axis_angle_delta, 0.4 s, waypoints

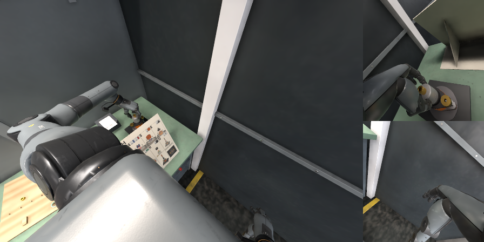R 291 -200 834, 1 1 -100, 100 0 1, 96, tips 17 -13 122, 29 106 123, 6 107 125, -18 107 121. L 310 619 934, 0 0 -100, -73 68 0, 20, tips 16 -22 123, 26 -72 125, 6 -45 64, -14 -42 57. Base. Head 40 52. Camera 108 49 1545, 48 40 -78, 64 -77 0

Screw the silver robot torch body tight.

right position: 0.0 0.0 0.0; thumb: 0.0 0.0 0.0; index: 0.0 0.0 0.0; middle: 0.0 0.0 0.0; ring: 0.0 0.0 0.0
left position: 0.0 -0.1 0.0; rotation: 0.01 -0.02 -1.00 7.6; gripper: 0.5; thumb: 0.4 -3.2 -1.1; index: -0.3 3.2 -1.3; middle: 0.0 0.0 0.0; ring: 0.0 0.1 0.1
base: 0.0 0.0 0.0
